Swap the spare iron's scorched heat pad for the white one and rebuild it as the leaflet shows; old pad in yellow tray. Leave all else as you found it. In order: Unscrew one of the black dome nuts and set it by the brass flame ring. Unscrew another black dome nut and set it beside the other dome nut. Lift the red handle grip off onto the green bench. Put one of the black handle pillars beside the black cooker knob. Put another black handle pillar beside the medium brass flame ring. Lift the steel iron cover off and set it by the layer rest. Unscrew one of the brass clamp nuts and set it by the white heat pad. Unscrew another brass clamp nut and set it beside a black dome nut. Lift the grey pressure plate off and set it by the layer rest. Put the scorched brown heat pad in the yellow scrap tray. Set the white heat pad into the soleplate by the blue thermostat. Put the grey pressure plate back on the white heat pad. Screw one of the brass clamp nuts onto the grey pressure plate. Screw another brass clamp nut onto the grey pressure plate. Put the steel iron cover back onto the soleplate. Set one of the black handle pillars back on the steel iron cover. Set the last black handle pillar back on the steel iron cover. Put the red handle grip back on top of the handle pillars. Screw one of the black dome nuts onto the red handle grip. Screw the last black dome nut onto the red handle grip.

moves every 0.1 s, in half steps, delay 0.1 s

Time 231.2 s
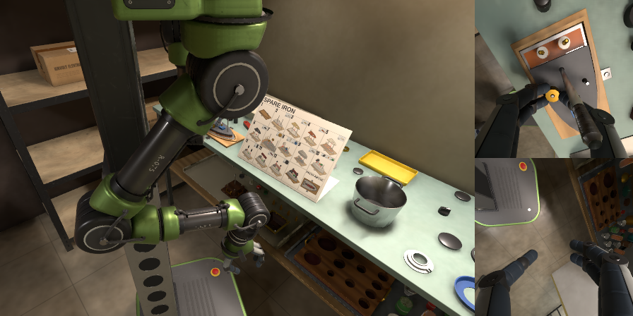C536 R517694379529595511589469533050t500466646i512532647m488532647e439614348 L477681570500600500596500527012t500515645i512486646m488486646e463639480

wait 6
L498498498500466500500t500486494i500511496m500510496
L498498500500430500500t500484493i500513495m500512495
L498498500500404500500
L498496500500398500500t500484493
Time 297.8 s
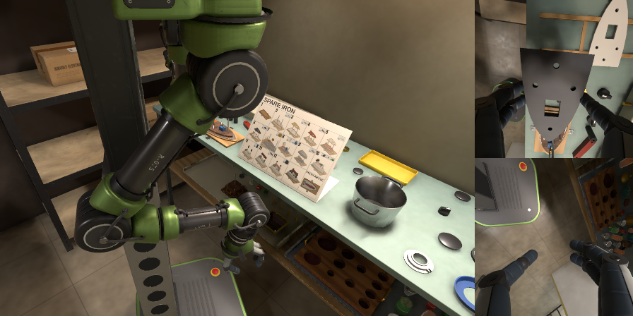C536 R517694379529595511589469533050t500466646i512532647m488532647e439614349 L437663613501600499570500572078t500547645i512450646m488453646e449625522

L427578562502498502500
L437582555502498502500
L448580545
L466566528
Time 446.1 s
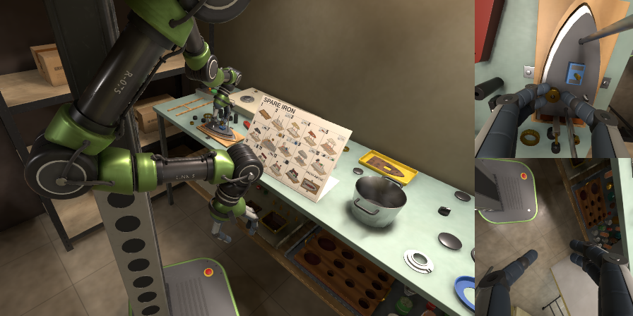C536 R509656378529595511589469534050t500466646i512532647m488532647e431577347 L487680579500600501431501427017t500518645i512486647m488484646e471590516

L498498500500554500500t500494498i500505498m500505498
L498498500500572500500t500494498m500506498
L498498500500574500500t500493498i500506498
L500498498500554500500i500507498
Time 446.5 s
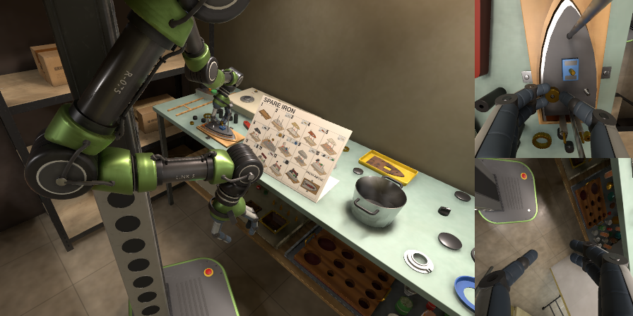C536 R509656378529595511589469534050t500466646i512532647m488532647e431577347 L486680579501600501412501453013t500516644i512486646m488486645e471592512

hold
hold
hold
hold
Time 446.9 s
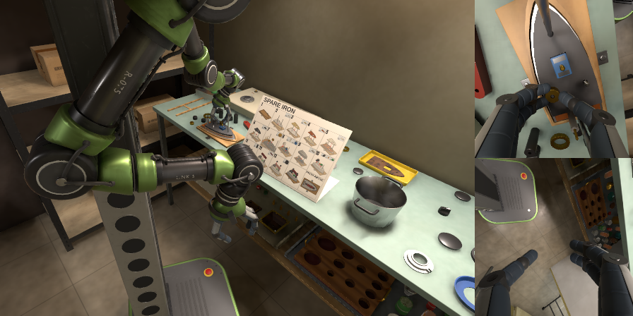C536 R509656378529595511589469534050t500466646i512532647m488532647e431577347 L486680579501600500405501469012t500516644i512487646m488486646e470593511

Lt500497499i500503499m500503499
L498498498500498500500t500499500i500500501m500499500
L500498498500474500500t500502500i500498500m500498500
L500498498500446500500t500502500i500498500m500498500
L500498498500426500500
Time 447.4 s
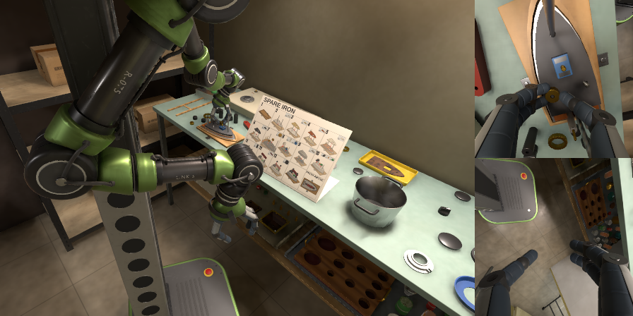C536 R509656378529595511589469534050t500466646i512532647m488532647e431577347 L487680579501600501410501457016t500518645i512485646m488484646e471592512

L500498498500424500500i500501500
L500498498500446500500t500496499i500504499m500503500
Lt500494498i500505498m500504499
Li500504499
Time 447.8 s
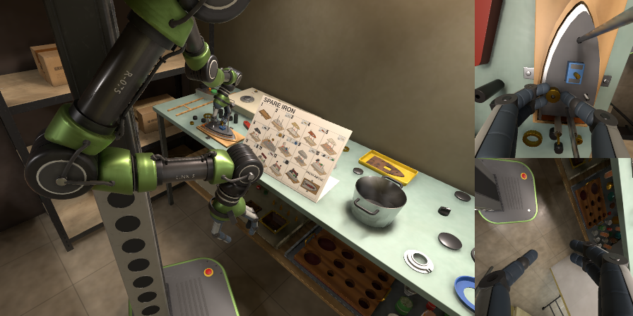C536 R509656378529595511589469534050t500466646i512532647m488532647e431577347 L487680579501600501430501428015t500517645i512486646m488484646e471590517

L498498498500504500500i500504499m500504499
L498498498500528500500t500494498i500505498m500505498
L498498498500554500500t500493498i500507498m500506498
L498498498500572500500
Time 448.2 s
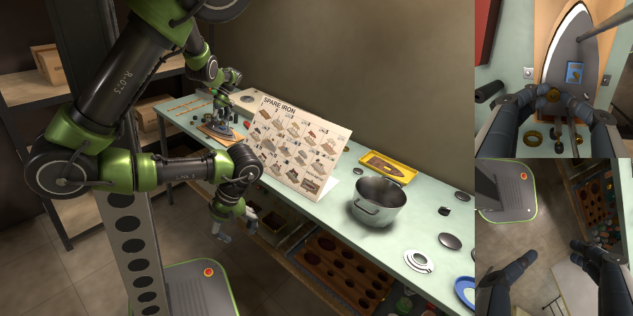C536 R509656378529595511589469534050t500466646i512532647m488532647e431577347 L487680579501600501422501438014t500516644i512486646m488484646e471591515

L498498498500576500500t500495499i500505499m500504499
L498498498500554500500t500499500i500502500m500501500
L498498498500524500500t500501500i500499500m500499500
L500498498502482500500t500502500i500498500m500499500
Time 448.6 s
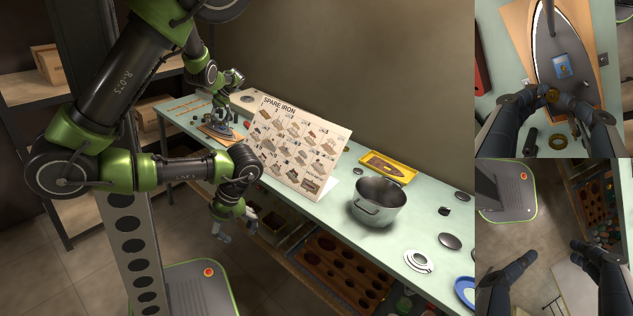C536 R509656378529595511589469534050t500466646i512532647m488532647e431577347 L486680579501600500405501467015t500517645i512486647m488484646e470593511

L500498498502448500500i500499499
L500498498500426500500
L500498498500422500500t500497501i500504500m500499500
L500498498498446500500i500503501
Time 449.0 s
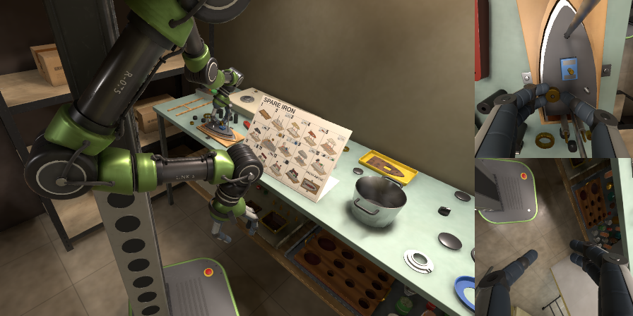C536 R509656378529595511589469534050t500466646i512532647m488532647e431577347 L487680579501600501423501437017t500518645i512485646m488483646e471591515

Li500500501
L498498498t500498499i500500499m500502500
L498498498500504500500t500493496i500505497m500506498
L500498500500528500500t500489495i500509496m500509497
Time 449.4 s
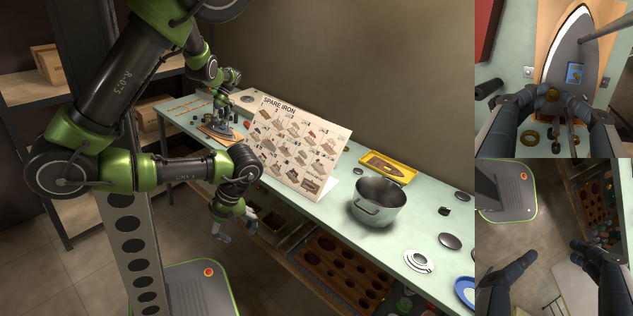C536 R509656378529595511589469534050t500466646i512532647m488532647e431577347 L487680578501600500431501428016t500517646i512485647m488483646e470590517

L500498500502554500500t500492497i500507498m500507498
L500498500502572500500i500508498
L498498500502574500500t500494498i500505498m500504499
L498498500500554500500t500498499i500502499m500501499
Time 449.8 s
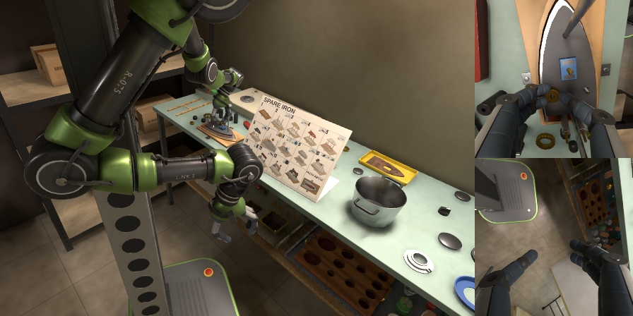C536 R509656378529595511589469534050t500466646i512532647m488532647e431577347 L487680579501600501409501458012t500516645i512487646m488485646e470592512

L500498500500524500500t500501500i500499500m500499500
L500498498500482500500t500502500i500498500m500498500
L500498498500448500500i500498500m500498500
L500498498500426500500
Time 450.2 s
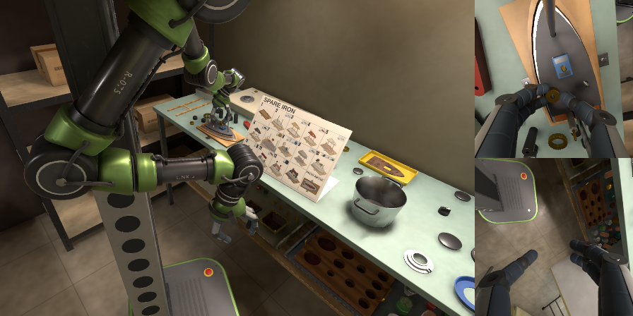C536 R509656378529595511589469534050t500466646i512532647m488532647e431577347 L487680579501600501410502457017t500518645i512485646m488483646e470592512

L500498498500422502500t500501501m500503501
L500498496500444502500m500503501
Li500499501
Lt500499500m500501500
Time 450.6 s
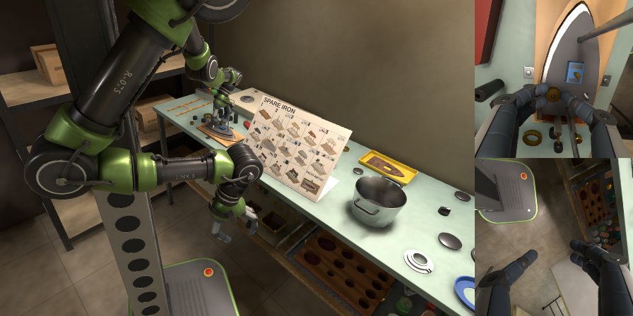C536 R509656378529595511589469534050t500466646i512532647m488532647e431577347 L487680579500600501431501428018t500519646i512484646m488484647e471590517

L498498498500506498500t500495498i500503499m500504498
L498498498500530498500t500490496i500507497m500508497
L498500498500554500500t500488495i500509496m500510496
L498498498500572500500t500492497i500506498m500507497
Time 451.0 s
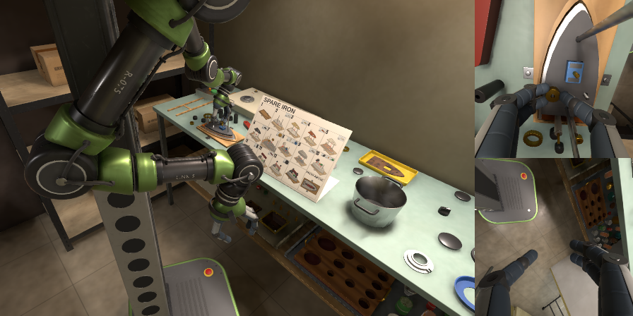C536 R509656378529595511589469534050t500466646i512532647m488532647e431577347 L487680579501600501421501438014t500516644i512485645m488485646e471591515

L500498498500574500500t500494498i500504499m500506498
L500498498500554500500t500499500i500501500m500502500
L500498498500524500500t500501500i500499500m500499500
L500498498500482500500t500502500i500498500m500498500
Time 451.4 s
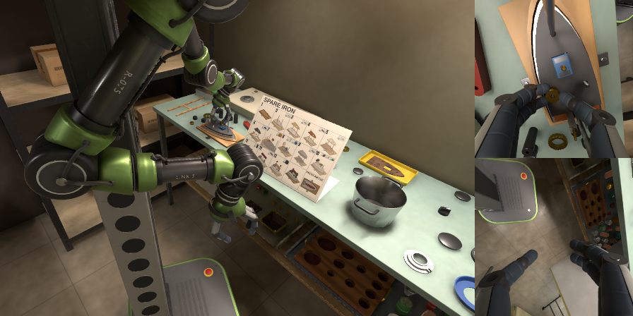C536 R509656378529595511589469534050t500466646i512532647m488532647e431577347 L486680579501600500405501468015t500517645i512485646m488485647e470593511

L500498496500448500500t500502500i500498500m500498500
L500498496500426500500
L500498498500424502500t500497501i500502501
L500498498500446502500i500503501
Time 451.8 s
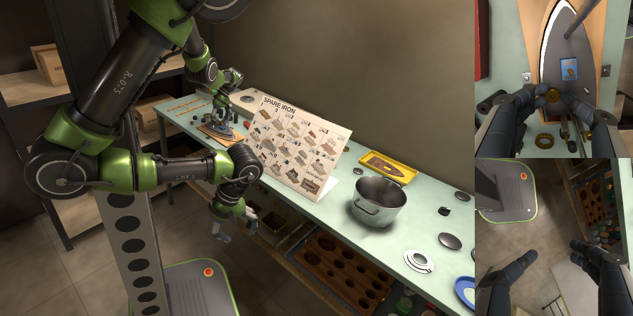C536 R509656378529595511589469534050t500466646i512532647m488532647e431577347 L487680578501600501423501437018t500518645i512483646m488483647e471591515

L500498498500472500500
L498498498t500501500
L500498498500504498500t500495498i500504498m500504499
L498498500500528500500t500489495i500508496m500508497
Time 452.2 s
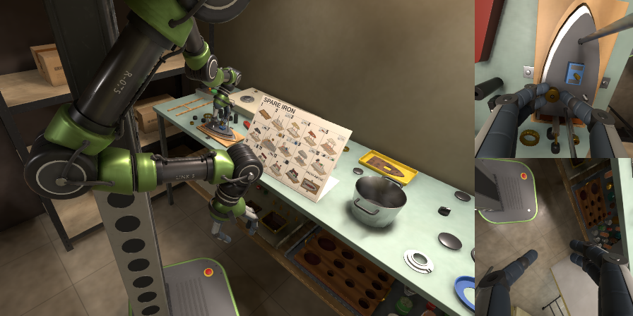C536 R509656378529595511589469534050t500466646i512532647m488532647e431577347 L487680578501600501431501428017t500517646i512485647m488483647e471590517

L498498500500554500500i500508497
L498498500500574500500t500490496
L500498500500576500500t500493498i500505499m500504499
L500496500502554500500t500498500i500502500m500501500
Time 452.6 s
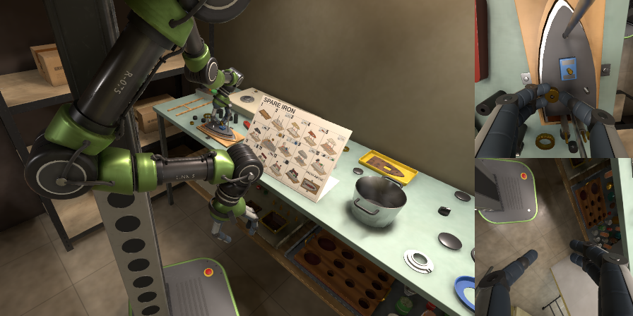C536 R509656378529595511589469534050t500466646i512532647m488532647e431577347 L486680579501600500409501458012t500515645i512486646m488485646e471592512

L500498500502524500500t500501500i500499500m500499500
L500498498502482500500t500502500i500497500m500498500
L500498498500448500500t500502500m500497500
L500498498500426500500
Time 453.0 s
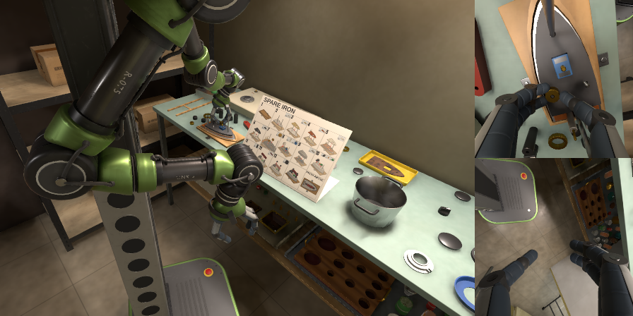C536 R509656378529595511589469534050t500466646i512532647m488532647e431577347 L487680579501600501410502457017t500518645i512484646m488483646e470592512

L500498498500422500500i500504500m500503500
L500500496498444500500
hold
L498498496i500499500m500501500
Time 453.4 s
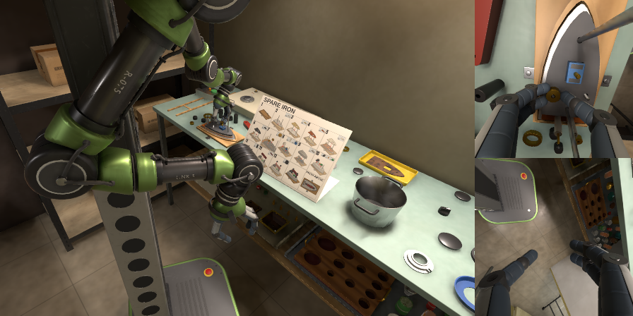C536 R509656378529595511589469534050t500466646i512532647m488532647e431577347 L487680579501600501431501428016t500518645i512486647m488484646e471590517

L498498498500504500500t500495498i500503498m500503499
L498498498500530500500t500490496i500507497m500506497
L498498498500554500500t500492497i500507498m500506498
L498498498500574500500t500492497i500508498m500507498
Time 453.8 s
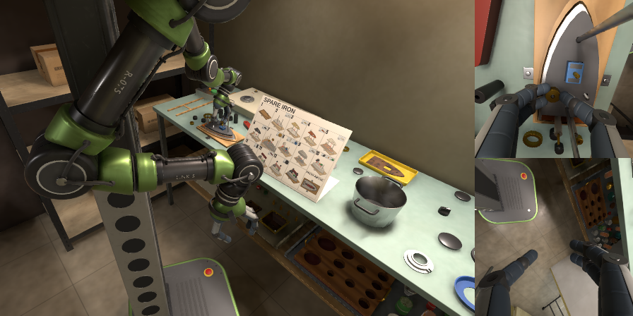C536 R509656378529595511589469534050t500466646i512532647m488532647e431577347 L487680579501600500421501438014t500516644i512486646m488485646e471591515

L498498498502574500500
L498498498502554500500
hold
Lt500492497i500507497
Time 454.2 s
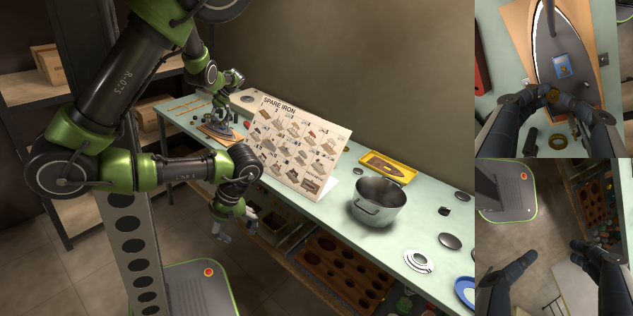C536 R509656378529595511589469534050t500466646i512532647m488532647e431577347 L487680579501600500405502469013t500516644i512487647m488485646e470593510

L498498498500502502500
Lt500493498
hold
Lt500492497
